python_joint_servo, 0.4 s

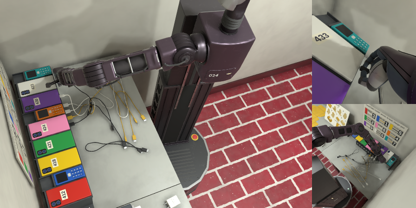R joints 11 76 -144 63 2 7 -85, -178 -616 95, -4 -11 -99, -98 -19 6, 0, tips 12 30 90, 15 48 92, 5 38 53, -8 36 47, -18 35 42. Torso joints 840. Base. Camera 795 -532 1450, -49 22 -84, 22 97 12
arm.servo_j([0.201, 1.326, -2.516, 1.097, 0.028, 0.122, -1.488])
arm.gripper.move(0.000)
arm.move_thumb(0.012, 0.030, 0.090)
arm.move_index(0.015, 0.048, 0.092)
arm.move_middle(0.005, 0.038, 0.053)
arm.move_ring(-0.008, 0.036, 0.047)
arm.move_little(-0.018, 0.035, 0.042)
torso.move(0.840)
base.move(0.000, 0.000, 0.000)

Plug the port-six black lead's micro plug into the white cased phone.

arm.servo_j([0.250, 1.335, -2.560, 1.136, 0.012, 0.091, -1.474])
arm.gripper.move(0.006)
arm.move_thumb(0.012, 0.025, 0.090)
arm.move_index(0.015, 0.052, 0.091)
arm.move_ring(-0.008, 0.037, 0.047)
base.move(0.000, 0.000, 0.001)
